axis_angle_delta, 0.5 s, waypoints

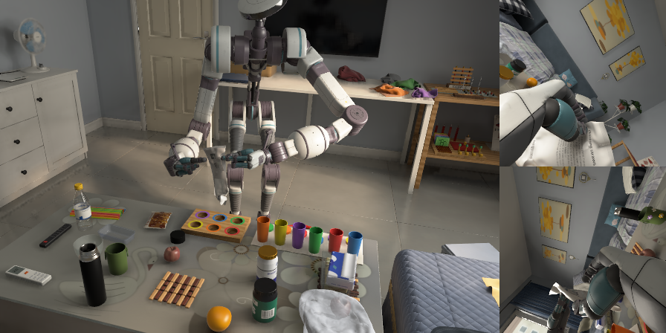R 625 -277 297, 39 85 36, 91 -41 -2, 27, tips 21 25 153, 22 91 155, 9 54 93. L 718 -163 360, 0 -100 0, -100 0 0, 0, tips 17 -48 153, 25 -65 155, 9 -56 79. Camera 2145 -167 967, -91 7 -41, 6 100 3

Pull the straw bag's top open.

right position: 0.4 1.0 0.4; rotation: -0.04 -0.25 0.97 0.2; gripper: 2.7; thumb: 0.0 -0.1 0.0; index: 0.0 0.0 0.0; middle: 0.0 0.1 0.0
left position: 0.0 0.0 0.0; thumb: 0.8 -3.5 -1.5; index: 0.6 3.4 -1.8; middle: 0.0 0.0 0.0
